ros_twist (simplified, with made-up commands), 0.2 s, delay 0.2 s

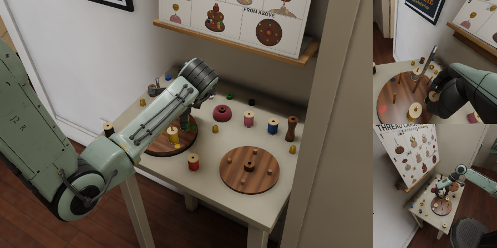R 516 159 73, -11 11 -99, 71 70 0, 34, tips 19 30 148, 31 83 150, 8 83 150, -13 48 76. Camera 41 -454 800, 44 56 -70, 73 -67 -8

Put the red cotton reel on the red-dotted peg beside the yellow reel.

twist: {linear: {x: -0.065, y: -0.102, z: 0.042}, angular: {x: -0.20, y: -0.22, z: 0.26}}
gripper: {position: 0.041}
thumb: {thumb_x: 0.000, thumb_y: 0.000, thumb_z: 0.000}
index: {index_x: 0.000, index_y: 0.000, index_z: 0.000}
middle: {middle_x: 0.000, middle_y: 0.000, middle_z: 0.000}
ring: {ring_x: 0.000, ring_y: 0.000, ring_z: 0.000}
